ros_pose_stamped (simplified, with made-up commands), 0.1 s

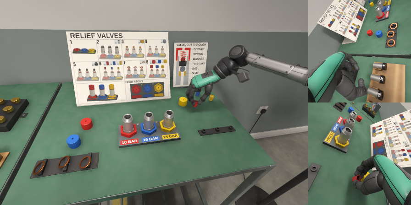R 523 -391 62, 0 -1 -100, 42 91 0, 10, tips 16 33 124, 23 59 125, 6 58 125, -10 40 59, -21 40 53. L 521 361 152, 0 0 -100, -51 86 0, 13, tips 17 -27 107, 17 -67 108, 6 -43 74, -10 -41 66, -22 -40 59. Base. Head -22 31. Camera 150 -33 432, 71 -32 -63, -37 -93 6
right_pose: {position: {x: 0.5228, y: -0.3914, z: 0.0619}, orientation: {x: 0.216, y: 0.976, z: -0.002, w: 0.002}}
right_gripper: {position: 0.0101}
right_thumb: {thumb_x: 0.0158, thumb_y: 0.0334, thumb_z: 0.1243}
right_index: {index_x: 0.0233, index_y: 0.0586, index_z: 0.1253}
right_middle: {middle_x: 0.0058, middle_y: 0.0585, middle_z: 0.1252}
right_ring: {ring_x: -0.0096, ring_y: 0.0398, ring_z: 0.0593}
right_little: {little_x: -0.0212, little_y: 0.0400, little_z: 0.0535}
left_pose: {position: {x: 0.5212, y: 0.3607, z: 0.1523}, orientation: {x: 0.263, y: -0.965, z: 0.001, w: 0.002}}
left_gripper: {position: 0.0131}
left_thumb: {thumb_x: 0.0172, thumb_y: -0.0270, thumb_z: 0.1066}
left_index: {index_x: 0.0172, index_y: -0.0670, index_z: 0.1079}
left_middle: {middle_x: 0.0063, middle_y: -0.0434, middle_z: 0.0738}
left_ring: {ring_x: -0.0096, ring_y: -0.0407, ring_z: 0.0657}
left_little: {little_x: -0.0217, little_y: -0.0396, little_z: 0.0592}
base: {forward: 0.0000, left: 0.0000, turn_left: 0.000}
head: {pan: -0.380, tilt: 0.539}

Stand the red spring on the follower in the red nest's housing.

right_pose: {position: {x: 0.5191, y: -0.3414, z: 0.0826}, orientation: {x: 0.215, y: 0.977, z: -0.001, w: 0.001}}
right_gripper: {position: 0.0000}
right_thumb: {thumb_x: 0.0158, thumb_y: 0.0424, thumb_z: 0.1213}
right_index: {index_x: 0.0226, index_y: 0.0548, index_z: 0.1242}
right_middle: {middle_x: 0.0058, middle_y: 0.0535, middle_z: 0.1233}
right_ring: {ring_x: -0.0096, ring_y: 0.0408, ring_z: 0.0570}
right_little: {little_x: -0.0211, little_y: 0.0408, little_z: 0.0521}
left_pose: {position: {x: 0.5213, y: 0.3607, z: 0.1522}, orientation: {x: 0.263, y: -0.965, z: 0.001, w: 0.002}}
left_index: {index_x: 0.0170, index_y: -0.0668, index_z: 0.1079}
left_middle: {middle_x: 0.0063, middle_y: -0.0436, middle_z: 0.0732}
left_ring: {ring_x: -0.0096, ring_y: -0.0407, ring_z: 0.0652}
left_little: {little_x: -0.0215, little_y: -0.0396, little_z: 0.0593}
base: {forward: 0.0000, left: 0.0001, turn_left: 0.000}
head: {pan: -0.378, tilt: 0.539}
